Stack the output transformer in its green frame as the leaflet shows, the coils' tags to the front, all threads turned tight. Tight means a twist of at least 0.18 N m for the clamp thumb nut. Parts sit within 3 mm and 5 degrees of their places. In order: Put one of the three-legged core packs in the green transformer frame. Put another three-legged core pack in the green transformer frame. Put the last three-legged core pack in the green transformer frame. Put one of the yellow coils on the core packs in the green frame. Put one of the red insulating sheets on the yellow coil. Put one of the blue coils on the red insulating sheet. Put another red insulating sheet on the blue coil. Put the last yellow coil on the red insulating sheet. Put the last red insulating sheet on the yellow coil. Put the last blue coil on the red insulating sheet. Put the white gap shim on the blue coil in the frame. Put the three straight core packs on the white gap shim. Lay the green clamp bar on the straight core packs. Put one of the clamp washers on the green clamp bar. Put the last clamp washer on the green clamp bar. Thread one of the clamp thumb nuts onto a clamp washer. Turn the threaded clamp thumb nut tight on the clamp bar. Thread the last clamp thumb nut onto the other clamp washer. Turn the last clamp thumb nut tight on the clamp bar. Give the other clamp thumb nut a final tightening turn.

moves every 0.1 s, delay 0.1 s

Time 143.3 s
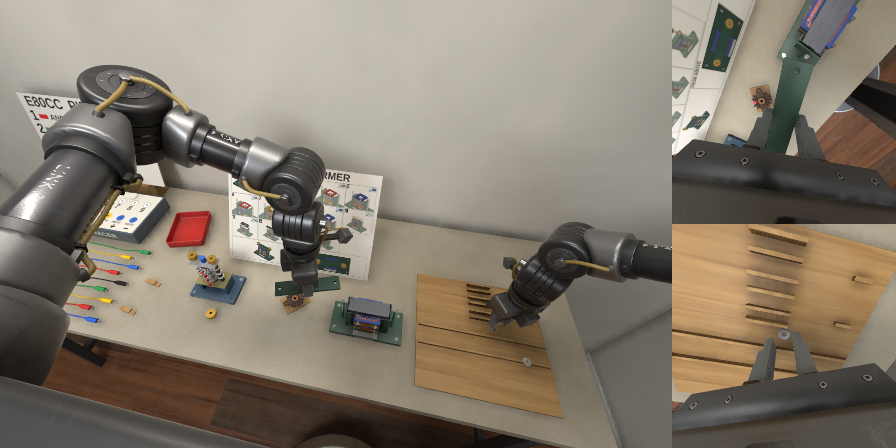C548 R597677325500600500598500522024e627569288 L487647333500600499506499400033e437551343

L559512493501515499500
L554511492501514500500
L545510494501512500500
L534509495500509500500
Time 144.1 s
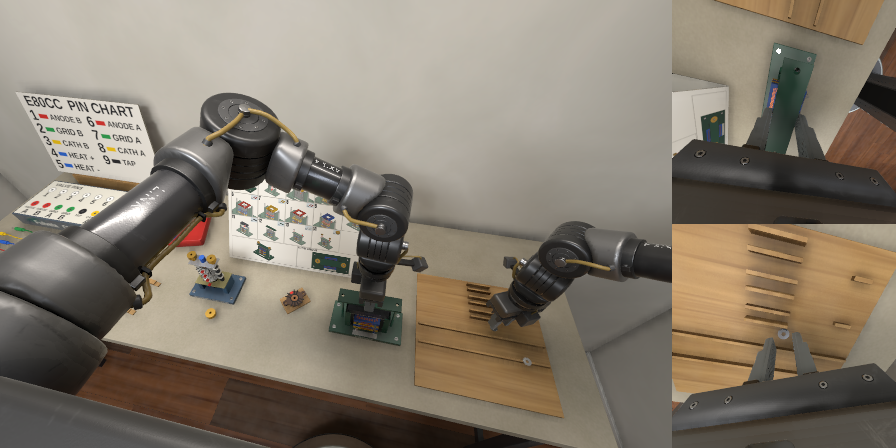C548 R597676325500600500598500522024e627569288 L517655330500600500480500402033e464557339

hold
hold
L500500499500500499500
L499502499
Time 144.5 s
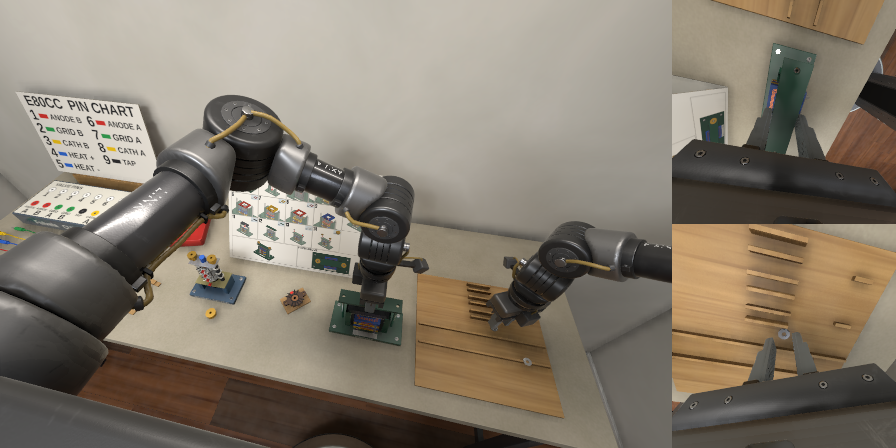C548 R597676326500600500598500522024e627569288 L517655330500600500479500402033e464557339

L499504499
L499505500
L500503500
hold
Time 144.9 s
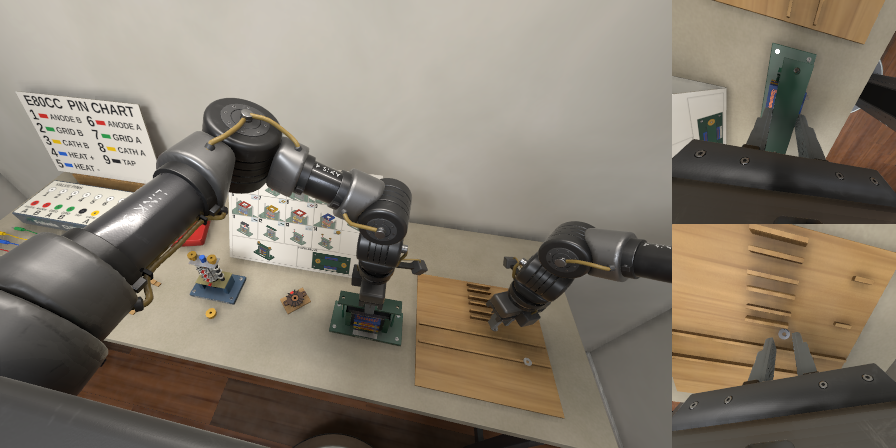C548 R597676325500600500598500522024e627569288 L517657329501600500479500402033e464559338

hold
hold
L500502500
L500506500
L500509500
